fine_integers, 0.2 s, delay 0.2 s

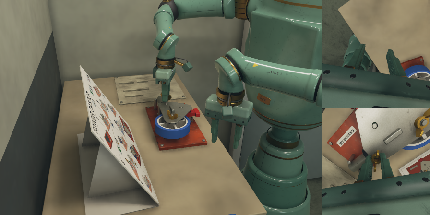R 419 -221 106, 0 0 -100, 69 73 0, 19. L 449 156 144, -1 0 -100, 54 -84 0, 49. Base. Camera 938 689 625, -42 -77 -47, -88 48 0
41945,-22072,10640,-11641,-29157,12,1870,44853,15579,14445,-30121,-8865,88,4919,0,0,0

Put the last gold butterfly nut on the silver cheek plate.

41986,-22123,9864,-9614,-29875,18,14,44847,15573,14452,-30123,-8869,78,4919,2,-5,-1
